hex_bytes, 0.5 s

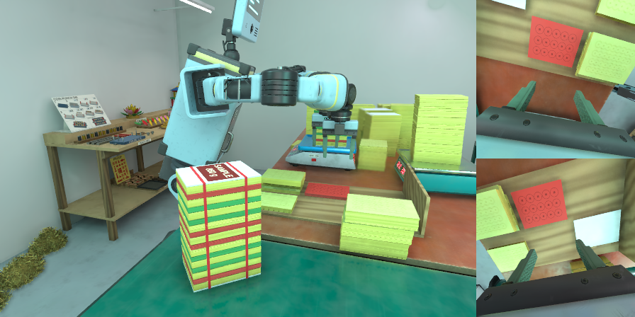R 345 279 1011, 0 100 -3, 94 -1 -34, 76. L 348 279 1181, 0 100 1, -94 0 34, 75. Base. Camera 464, 0 27 96, 100 2 0

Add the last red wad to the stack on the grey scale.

8547FFCE08008008004EF7F2800CD9800800800515800800800
